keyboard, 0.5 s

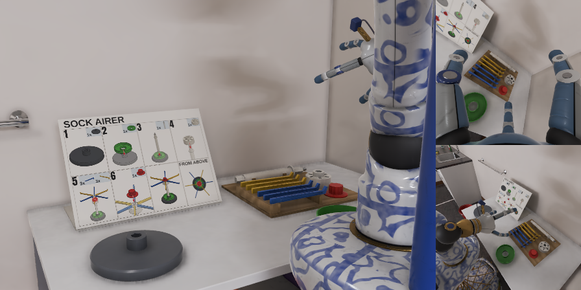R 305 72 1080, -49 43 76, 82 -8 57, 142, tips 0 -82 147, 71 41 147, -71 41 147. Base. Camera 1217, 0 22 98, 100 1 0

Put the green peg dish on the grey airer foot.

> d5 f27 w6 k4 l9 x11 thumb 0 11 0 index -9 -5 0 middle 9 -5 0
